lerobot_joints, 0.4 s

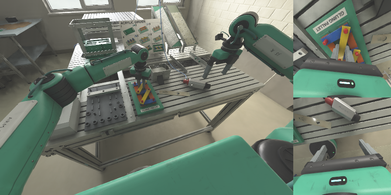R joints 79 82 -56 112 -83 112 -150, 449 -491 181, 0 -1 -100, 0 -100 1, 110. L joints 88 -4 -85 65 86 -93 32, 618 -144 53, -1 -1 -100, -61 -79 1, 21. Torso joints 493. Camera 130 -27 484, 65 -20 -74, -30 -95 0
{"right_j1.pos": 78.7, "right_j2.pos": 82.4, "right_j3.pos": -55.6, "right_j4.pos": 112.0, "right_j5.pos": -82.9, "right_j6.pos": 112.0, "right_j7.pos": -149.6, "right_grip.pos": 100, "left_j1.pos": 87.7, "left_j2.pos": -4.4, "left_j3.pos": -84.7, "left_j4.pos": 65.3, "left_j5.pos": 86.2, "left_j6.pos": -93.4, "left_j7.pos": 31.6, "left_grip.pos": 19, "t1.pos": 493.4}

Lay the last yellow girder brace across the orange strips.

{"right_j1.pos": 78.7, "right_j2.pos": 82.4, "right_j3.pos": -55.6, "right_j4.pos": 112.0, "right_j5.pos": -82.9, "right_j6.pos": 112.0, "right_j7.pos": -149.6, "right_grip.pos": 100, "left_j1.pos": 87.7, "left_j2.pos": -4.2, "left_j3.pos": -84.8, "left_j4.pos": 65.6, "left_j5.pos": 85.9, "left_j6.pos": -93.1, "left_j7.pos": 31.7, "left_grip.pos": 30, "t1.pos": 493.3}
